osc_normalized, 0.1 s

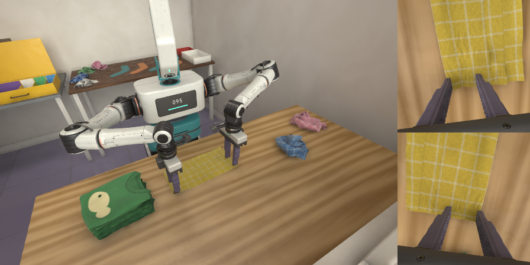R 437 -143 827, 0 0 -100, 100 7 0, 48. L 420 138 825, 0 0 -100, -100 -7 0, 46. Base. Camera 960 -233 1450, -75 31 -59, 42 91 -6

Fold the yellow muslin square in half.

[0.002, 0.000, -0.010, 0.000, 0.000, 0.000, 0.23, -0.001, 0.000, -0.006, 0.000, 0.000, 0.000, 0.19, 0.000, 0.000, 0.000]
